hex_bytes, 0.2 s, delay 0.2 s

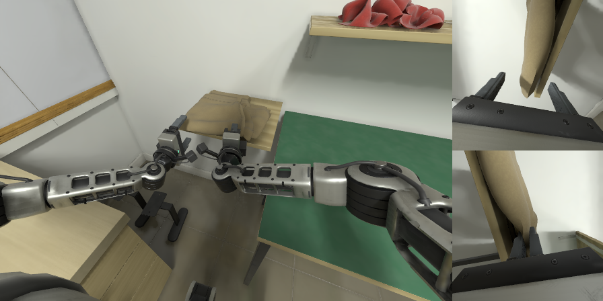R 29 345 466, 14 0 99, 0 -100 0, 8. L -144 357 476, 24 0 97, 0 100 0, 88. Base. Head 14 44. Camera 1214, 0 69 72, 100 0 0

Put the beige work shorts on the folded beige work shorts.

800800800800800800FFF8077F58468008008003AA800800800800800
